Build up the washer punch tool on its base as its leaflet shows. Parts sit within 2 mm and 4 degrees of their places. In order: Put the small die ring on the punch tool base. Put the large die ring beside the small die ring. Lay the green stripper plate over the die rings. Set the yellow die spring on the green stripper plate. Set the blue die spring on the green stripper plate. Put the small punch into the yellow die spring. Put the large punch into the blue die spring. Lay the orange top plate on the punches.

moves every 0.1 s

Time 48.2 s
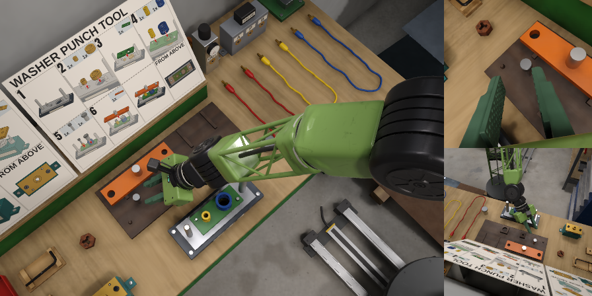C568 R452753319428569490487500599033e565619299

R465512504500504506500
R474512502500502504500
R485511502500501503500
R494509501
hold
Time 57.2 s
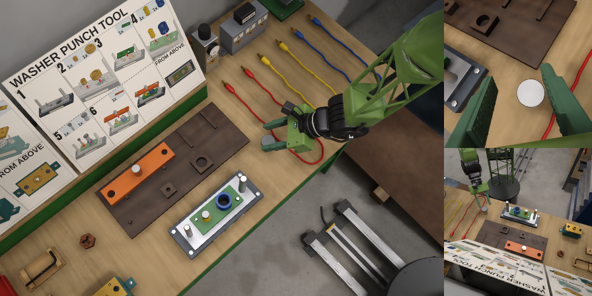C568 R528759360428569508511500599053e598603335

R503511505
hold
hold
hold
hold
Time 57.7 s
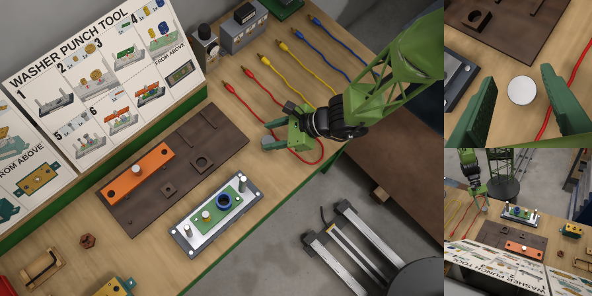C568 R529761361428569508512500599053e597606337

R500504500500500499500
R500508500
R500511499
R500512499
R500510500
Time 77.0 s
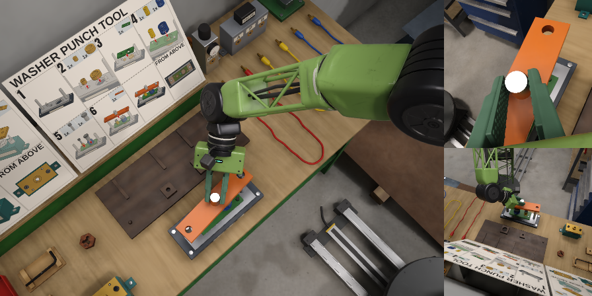C568 R496741308489564424401500515024e575617318

R499495501500507500500
R500497500500505500500
R500497501500504500500
hold
hold
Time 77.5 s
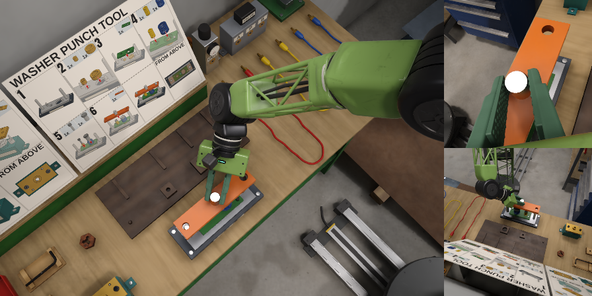C568 R496741308481565427403500525024e577614317

hold
R500498501
R501499501
R501500501
R501500501499500500500
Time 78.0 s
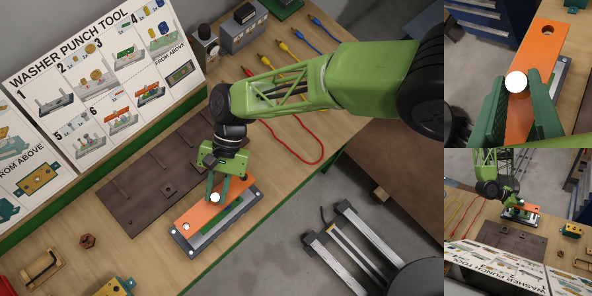C568 R496742309481565427403500525024e577615317

R500501501
R500502500
R501503500
R500505500
R500505501
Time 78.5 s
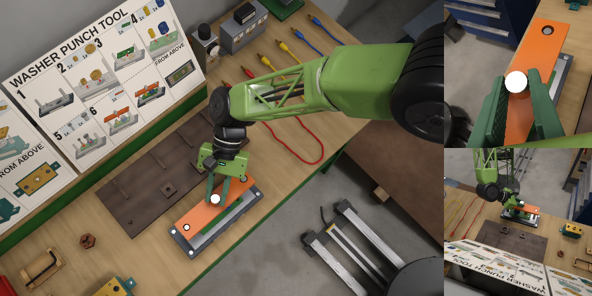C568 R496745308481565426403500525024e575617318

R500505501
R500505501
R500505501
R500502501
R500501501
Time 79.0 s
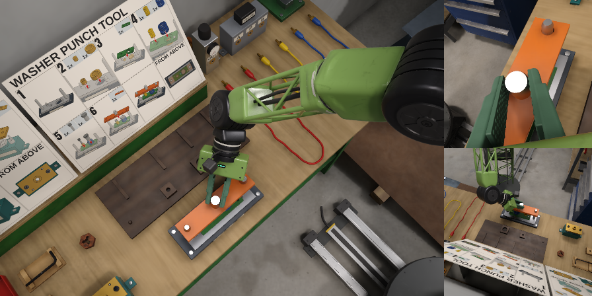C568 R496749309481565426403501525025e574620319

hold
hold
R500501499500500500513
hold
R500501500
hold
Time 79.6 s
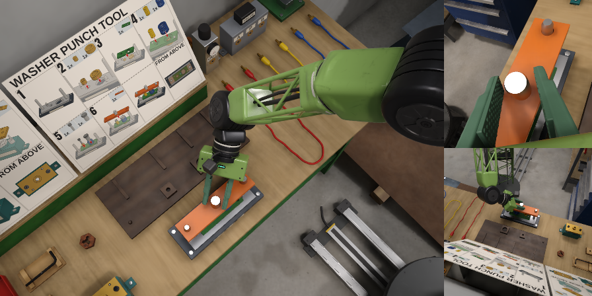C568 R496749308481565426403500525038e574620319

hold
hold
R500495500
R500488500
R502479504
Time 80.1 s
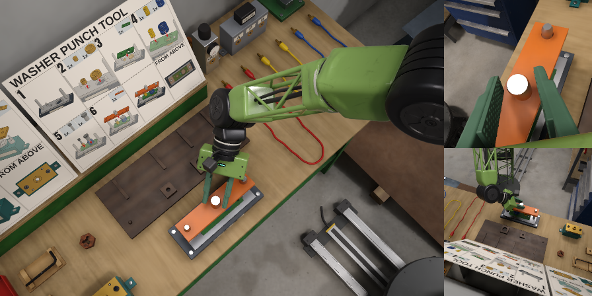C568 R496747309481565426403500525038e575619319

R503472510
R505469519
R507471526500500500533
R506476526
R505481520
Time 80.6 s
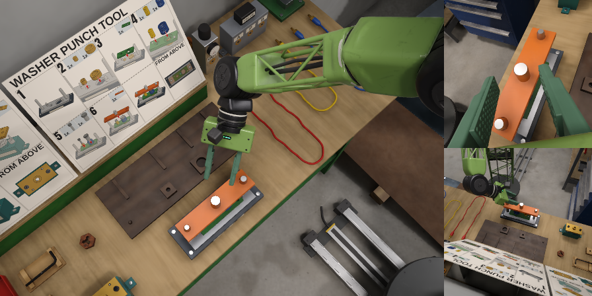C568 R499731320481565427403500525055e582611322

R503488513
R502492508
hold
R500499501
hold
hold
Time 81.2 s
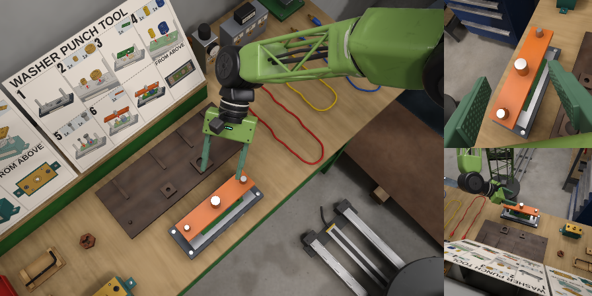C568 R500728323481565426403500525071e584610324

hold
hold
hold
hold
hold
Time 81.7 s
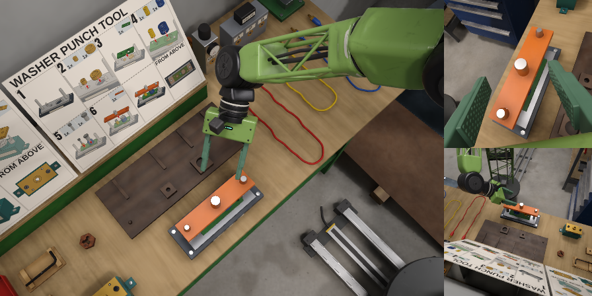C568 R500728323481565426403500525071e584610324

hold
hold
hold
hold
hold
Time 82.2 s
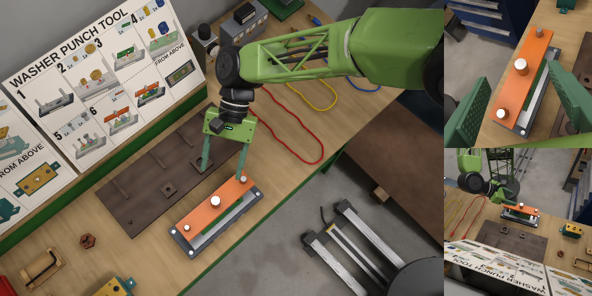C568 R500728323481565426403500525071e584610324

done
